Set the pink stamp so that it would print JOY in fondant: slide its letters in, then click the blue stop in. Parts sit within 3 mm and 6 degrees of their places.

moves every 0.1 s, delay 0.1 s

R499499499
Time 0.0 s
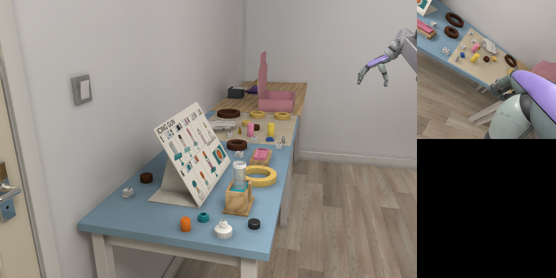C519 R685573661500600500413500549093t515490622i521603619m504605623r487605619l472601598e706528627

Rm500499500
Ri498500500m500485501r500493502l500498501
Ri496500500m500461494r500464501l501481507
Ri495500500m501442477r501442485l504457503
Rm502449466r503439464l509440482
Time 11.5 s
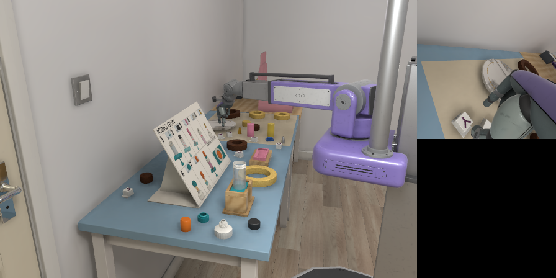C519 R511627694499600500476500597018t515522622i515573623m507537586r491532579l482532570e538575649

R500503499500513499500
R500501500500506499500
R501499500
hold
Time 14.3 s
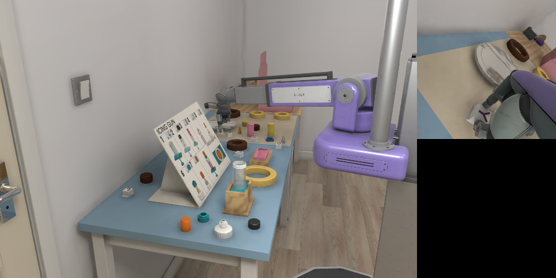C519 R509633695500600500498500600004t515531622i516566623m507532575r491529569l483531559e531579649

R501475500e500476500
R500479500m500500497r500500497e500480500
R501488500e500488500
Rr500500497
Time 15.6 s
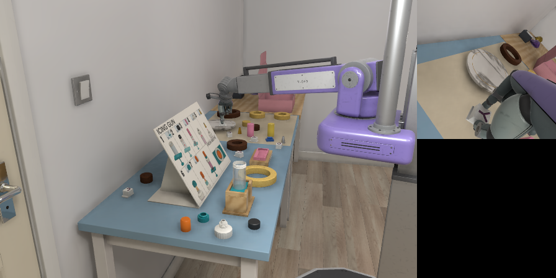C519 R513623692500600500498500600004t515531622i516566623m507532570r492528564l483531556e536568646

B443505501
B438505501
B438505500
B439505500
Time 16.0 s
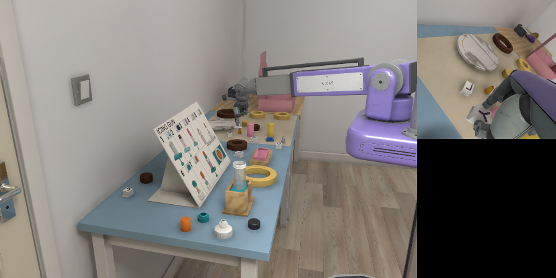C519 R533622678500600500498500600004t515531622i516566623m507532570r492528564l483531556e555568633

B444504500
B452503501
B462503501
B476502500
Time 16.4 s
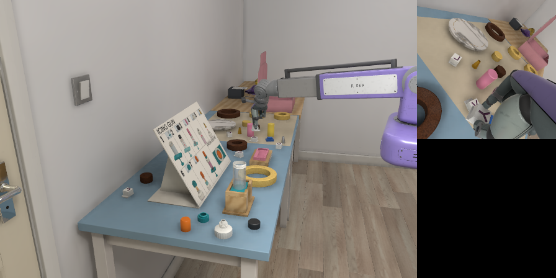C519 R553622665499600500498500600004t515531622i516566623m507532570r492528564l483531556e575568619

B489501500
hold
hold
hold
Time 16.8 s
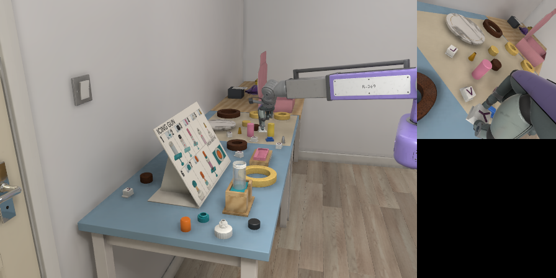C519 R558623661499600500498500600004t515531622i516566623m507532570r492528564l483531556e580568616

hold
R501499498500496500500
R500499495500491500500
R500499491500483500500
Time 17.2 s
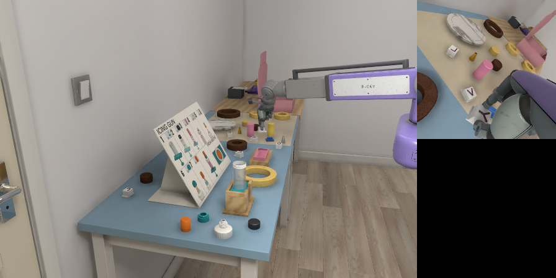C519 R558623661500600500496500600004t515531622i516566623m507532570r492528564l483531556e581568616

R500499489500475500500
R500499486500469500500
R500499484500466501500
R500499483500463501500
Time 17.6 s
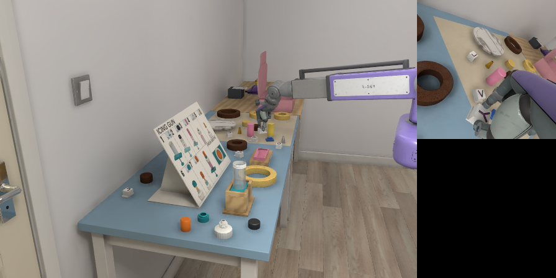C519 R558623657501600500464500593004t515531622i516566623m507532570r492528564l483531556e588568614

R500499484500463501500t503514495l501500501
R499499484500463501500
R499498484500464501500
R499498484500464500500
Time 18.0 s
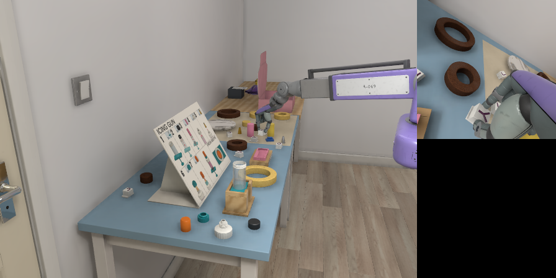C519 R558623650500600500422500563004t516531622i516566623m507532570r492528564l483531556e597568616

R500499484499464500500
R499499483499463501500
R499499484499463501500
R499499484499463500500
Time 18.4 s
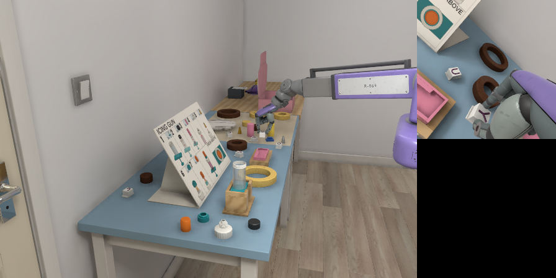C519 R557623644500600501403500522004t516531622i516566623m507532570r492528564l483531556e600568622

R499500484499464500500
R499500483499464500500
R500501483499464500500
R500503484499464500500
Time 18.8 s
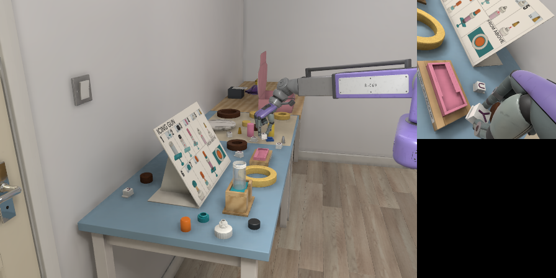C519 R557623636499600501406500465004t517531622i516566623m507532570r492528564l483531556e596569629

R499504485499464499500
R499505485499464499500
R499506485499465499500
R500507487499470500500
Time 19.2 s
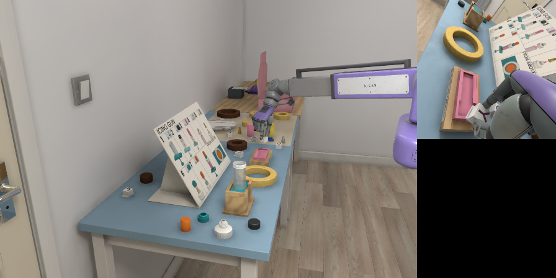C519 R557625630499600501436500423004t517531622i516566623m507532570r492528564l483531556e587570634

R500507490499476499500t500514495
R500507493499484499500
R500506496500492500500
R501503498500497500500
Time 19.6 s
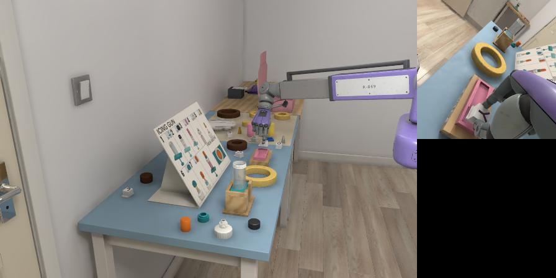C519 R556628626499600500467499406004t516531622i516567623m507532570r492528564l483531556e578574634

hold
hold
hold
R500500500499500498500
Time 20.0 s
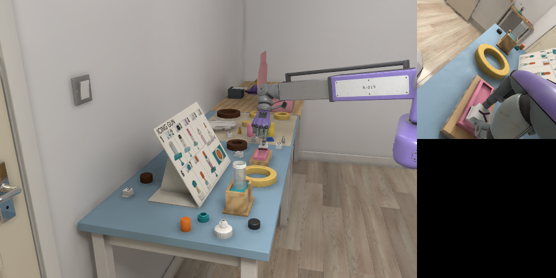C519 R556629625499600500469499405004t515531621i516567623m507532570r492528564l483531556e578574634

R498502500498499495500
R497504499498498492500
R497504499498498492500
R498504499498499494500
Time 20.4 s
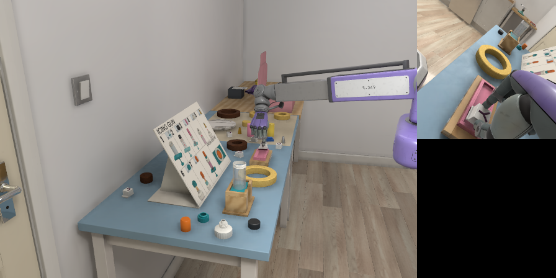C519 R556631625507600498471500404004t515531621i516567623m507532570r492528564l483531556e574576635

R499504499
R500504499
R501502500500500500500
R500501501
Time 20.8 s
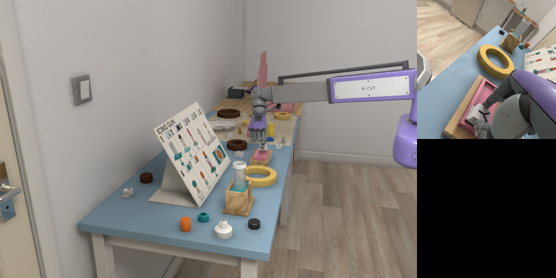C519 R555633625511599496471500404004t515531621i516567623m507532570r492528564l483531556e570578636

R499500501500500501500
R500500500501500504500
R503501499502500507500
R504502498503500508500
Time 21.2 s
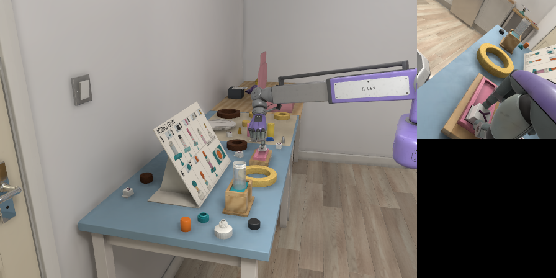C519 R555633625508600497471499404004t515531621i516567623m507532570r492528564l483531556e571578636

R504502498503500507500
R502501498
R501501498
R500500498
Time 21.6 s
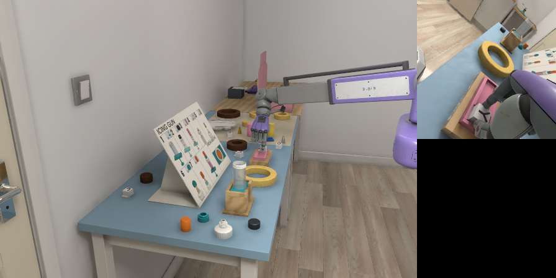C519 R555634624500600500471500404004t515531621i516567623m507532570r492528564l483531556e576579634

R500500496
R499499495
R499499495
hold
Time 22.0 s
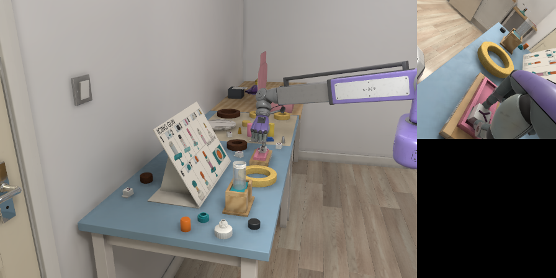C519 R555634623500600500471500404004t515531621i516567623m507532570r492528564l483531556e576579633

hold
hold
R500499496
R498499491t502514495
R497500486
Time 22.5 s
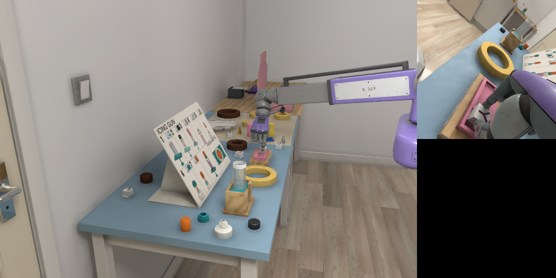C519 R555634622500600500471500404004t515531621i516567623m507532570r492528564l483531556e575579632

R496500483
R495499482
R494499481
R495500481
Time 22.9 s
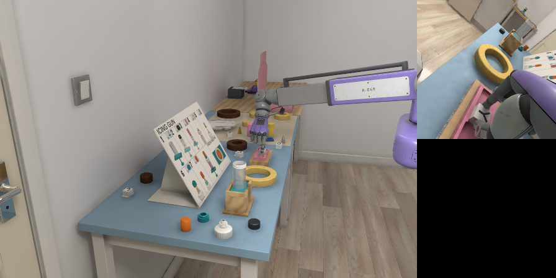C519 R553634616500600500471500404004t515531621i516566623m507532570r492528564l483531556e574579626

R495500481
R496499483
R496499486t502511497i501489498l500500501
R498500490t500504499i500496499r500500499
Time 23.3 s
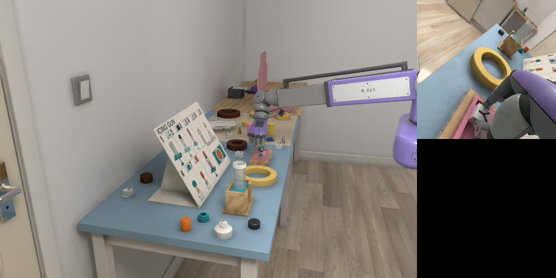C519 R551634608500600500472500404004t515531621i516566623m507532570r492528564l483531556e573579619

R499500494t500499500i500501500r500500501l501500500
R500499497r500500499l501500500
Rt500499500i500501500r500500499
Ri500501500r500500499
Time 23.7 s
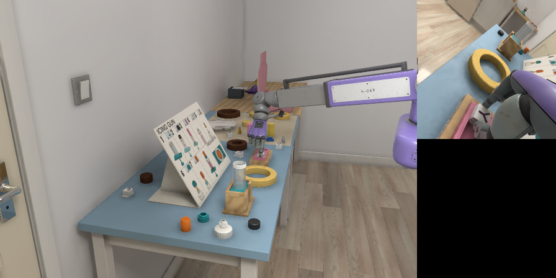C519 R550634605500600500471500404006t515528622i516568623m507532570r492528565l483531556e572579616

Rt500498499i500503500
Rt500494499i500506500m500500503r500500503l500500505
Rt500493500i499505500m500501507r500499505l499500505
Rt500496500m500500509r499502508l499501510
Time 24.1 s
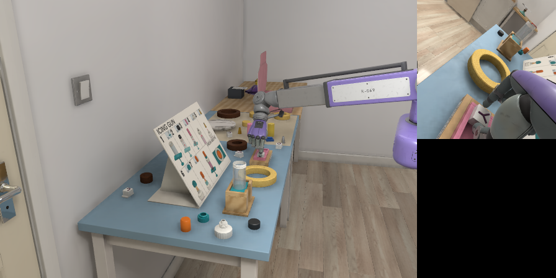C519 R550634605500600500471500404013t515524621i516572623m507532571r492528566l483531558e572579616

Rt500498501m499503510r499501506l500500506
R501494500l500500506
R501489501500501501500m500502505r500501503l500500505
R503483503500506501500m500501503r500501503
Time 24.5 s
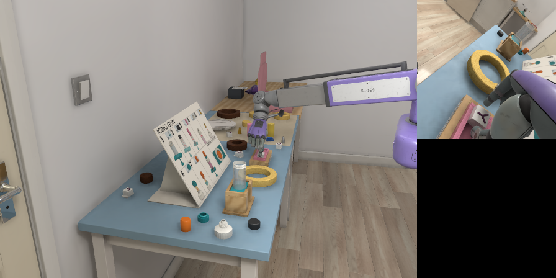C519 R550633605500600500471500404018t515521622i515574623m506534582r491529574l482531566e572578616

R505480506500513500500m500501503
R508481510500521500500m500501503r500501502l500501502
R511485513500528500500m500501503
R512489516500533500500l500501502
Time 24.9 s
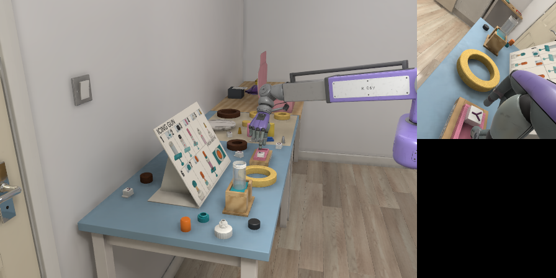C519 R552626608500600500451500413019t515521622i515574623m506535586r491531578l482531569e578572617

R513492517500536500500
R513495517500536500500
R514496518500536500500
R513498518501536500500
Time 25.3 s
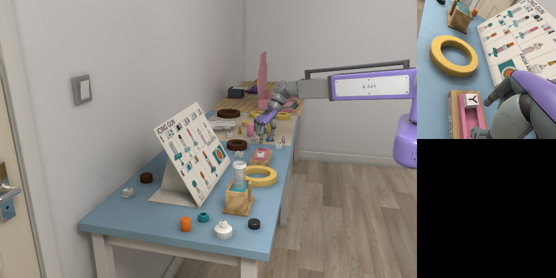C519 R557623615500600499414500448019t515521622i515574623m506536587r491531578l482532570e593569615

R513499518501536500500
R513499518501536500500
R514499519501537500500
R514500518501536500500
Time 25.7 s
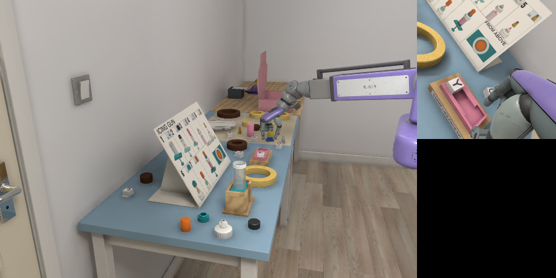C519 R562623623500600499400500498019t515521622i515574623m506536587r491531578l482532570e604568610

R514500518501536500500
R513500518501536500500
R513500518501536500500
R513500518501536499500
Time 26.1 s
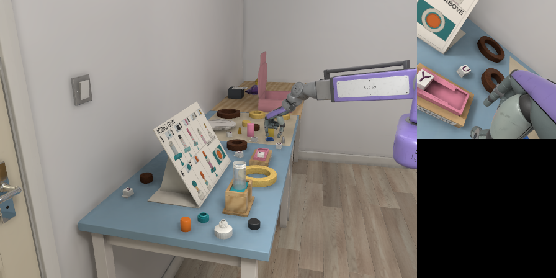C519 R567623631499600499412500548019t515521622i515574623m506536587r491531578l482532570e609568603

R514500518501537499500
R513500518501537499500
R513500518501536499500
R513501519501536499500
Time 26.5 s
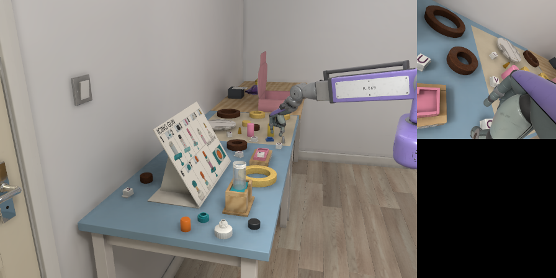C519 R572623639499600499448500585019t515521622i515574623m506536587r491531578l482532570e607568599

R512504518501536499500
R511506516501535499500
R512508516500535499500
R511509515500534499500
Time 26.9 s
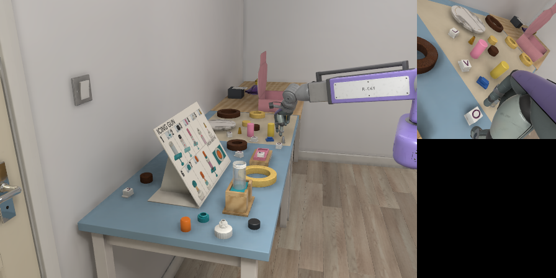C519 R577625646499600500496500600019t515521622i515574623m506536587r491531578l482532570e600569600

R509509514500530498500
R507506510500522498500
R505503506500514499500
hold
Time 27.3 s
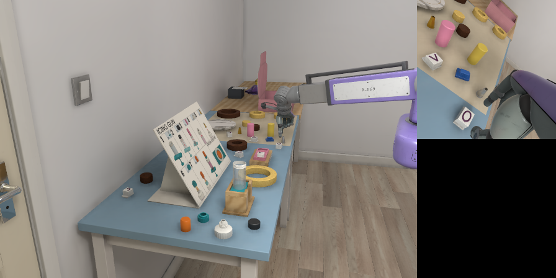C519 R580628651499600500534500594019t515521622i515574623m506536587r491531578l482532570e592572606

R501500501500502499500
hold
hold
R500504501
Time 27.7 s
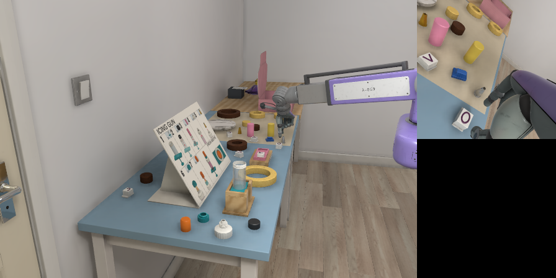C519 R580628652500600500537500593019t515521622i515574623m506536587r491531578l482532570e591573607

R499509502
R498517504
R498522505
R498523505
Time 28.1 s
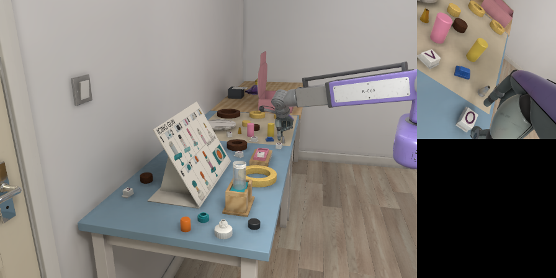C519 R580634653500600500537500593019t515521622i515574623m506536587r491531578l482532570e590576608

R499519503t500502500
R500514502t500506500i500496500
R501508500
Rt500505500i500496500
